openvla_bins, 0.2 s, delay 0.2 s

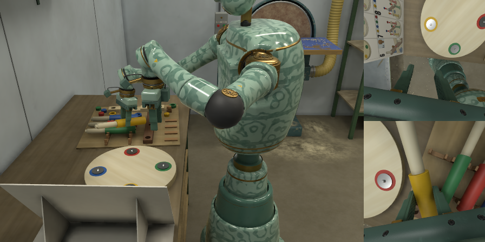R -248 5 1476, -10 94 33, -58 -33 75, 35. L -79 5 1038, 3 90 44, 17 -44 88, 44. Base. Camera 769, -2 -89 -45

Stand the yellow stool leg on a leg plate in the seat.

142 124 124 96 88 137 0 124 107 166 130 159 143 102 128 128 128
